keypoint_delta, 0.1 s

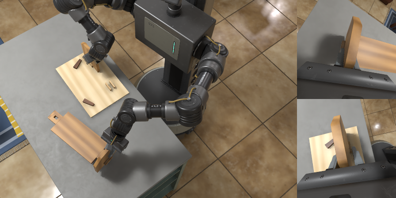R -285 1456 963, -30 87 40, 80 0 60, 34. L -168 1428 436, -36 87 -34, -79 -9 61, 15. Base. Camera 1544, 1 90 44, 100 -1 0

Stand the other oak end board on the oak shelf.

R500500500527500520473500479 L502498500509499492485498511 B500500500
